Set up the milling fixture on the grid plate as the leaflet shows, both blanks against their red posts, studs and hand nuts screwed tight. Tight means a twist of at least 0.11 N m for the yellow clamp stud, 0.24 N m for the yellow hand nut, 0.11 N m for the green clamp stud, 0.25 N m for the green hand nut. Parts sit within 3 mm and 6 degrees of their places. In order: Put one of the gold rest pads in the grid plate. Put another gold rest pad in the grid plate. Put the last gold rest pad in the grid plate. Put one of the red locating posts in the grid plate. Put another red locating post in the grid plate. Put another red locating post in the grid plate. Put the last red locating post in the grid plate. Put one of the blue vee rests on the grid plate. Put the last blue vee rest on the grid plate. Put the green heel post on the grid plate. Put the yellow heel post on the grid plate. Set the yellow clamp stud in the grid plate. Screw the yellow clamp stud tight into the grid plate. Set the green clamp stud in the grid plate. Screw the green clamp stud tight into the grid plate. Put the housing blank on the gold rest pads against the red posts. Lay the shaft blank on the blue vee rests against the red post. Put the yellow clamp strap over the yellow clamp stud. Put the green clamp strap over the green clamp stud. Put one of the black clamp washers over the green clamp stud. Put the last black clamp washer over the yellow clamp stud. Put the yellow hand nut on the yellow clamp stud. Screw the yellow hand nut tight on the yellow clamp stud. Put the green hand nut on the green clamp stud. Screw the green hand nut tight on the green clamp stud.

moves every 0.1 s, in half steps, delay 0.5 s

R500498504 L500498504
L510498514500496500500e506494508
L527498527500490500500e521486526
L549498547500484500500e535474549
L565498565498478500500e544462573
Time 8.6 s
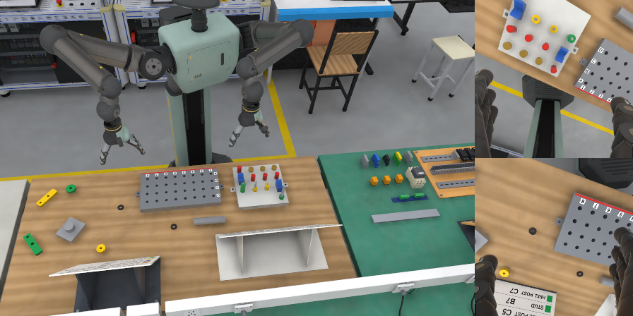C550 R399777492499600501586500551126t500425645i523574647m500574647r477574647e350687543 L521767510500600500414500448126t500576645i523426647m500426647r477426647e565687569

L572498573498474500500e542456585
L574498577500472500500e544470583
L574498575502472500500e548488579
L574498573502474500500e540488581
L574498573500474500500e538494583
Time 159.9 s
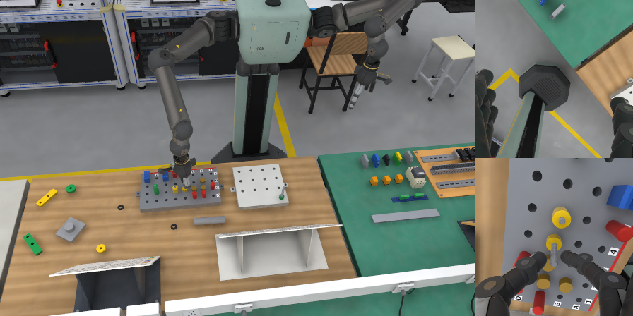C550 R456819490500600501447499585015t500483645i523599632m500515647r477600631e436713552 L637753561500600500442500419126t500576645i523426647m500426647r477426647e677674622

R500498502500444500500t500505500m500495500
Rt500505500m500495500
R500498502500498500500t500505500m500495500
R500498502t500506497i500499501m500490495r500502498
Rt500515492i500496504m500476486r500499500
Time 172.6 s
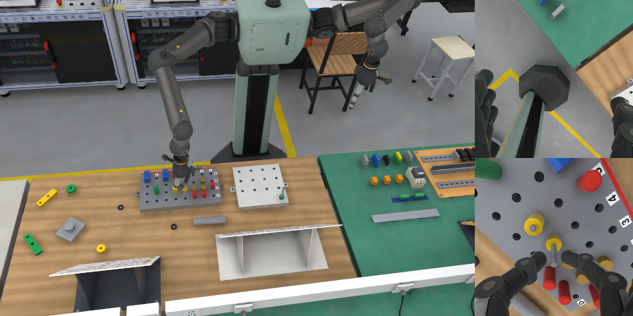C550 R456819490500600501532499595015t500483645i523603629m500516646r477598633e436713552 L637753561500600500442500419126t500576645i523426647m500426647r477426647e677675622

R500498502500390500500t500504500m500496500e504502496
R500498502500400500500m500496500e502508498
R500498502500444500500t500504500m500495500r500505496
R500498502500480500500t500504500m500495500
Rt500504500m500495500
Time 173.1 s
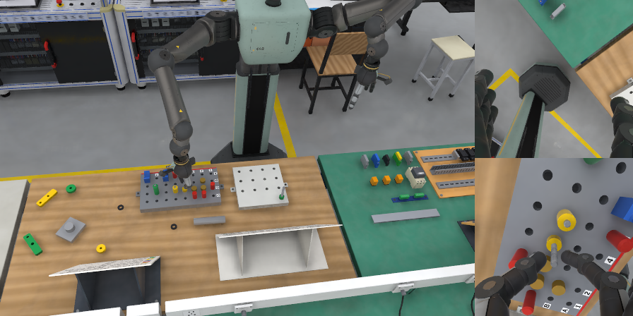C550 R456819490500600501435500576015t500483645i523603629m500516646r477598633e436713553 L637753561500600500442500419126t500576645i523426647m500426647r477426647e677675622

Rt500504500m500501500
R500498504500512500500t500505498i500499501m500490496r500501499
R500498504500552500500t500514493i500496504m500476487r500498502
R500500502500590500500t500522488i500494505m500464477r500495504
R500498502500608500500t500523486i500493506m500464475r500493506
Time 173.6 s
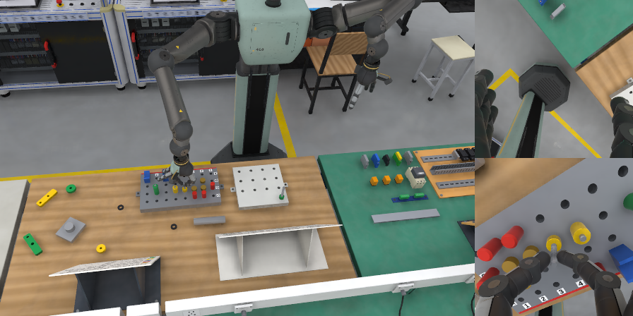C550 R456819490500600501404500528005t500487645i523603629m500511647r477601631e436714553 L637753561500600500442500419126t500576645i523426647m500426647r477426647e677675622

R500498504500610500500t500523487i500492506m500464476r500493505
R502498504500608500500i500495504r500494505
R502498504500610500500i500496503r500493505e502514498
R502498502500610500500i500496502r500493504
R502498502500608500500i500498501r500496502
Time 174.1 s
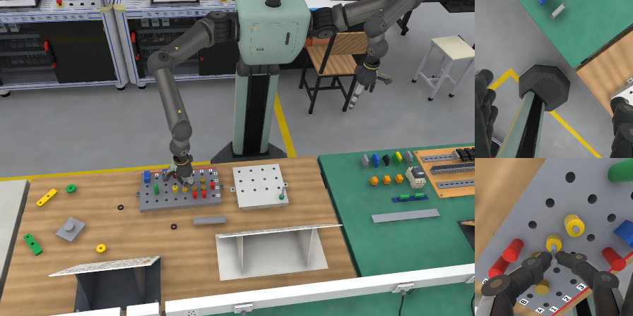C550 R456819490500600501427499569001t500490644i523597634m500508646r477598633e435716553 L637753561500600500442500419126t500576645i523426647m500426647r477426647e677675622

R502498502498608500500i500498501r500498501
R502498502498610502500i500495503r500495502e502508500
R502498502500608500500e506498494
R502498502500612500500
R500498500500610500500r500495502e506500496
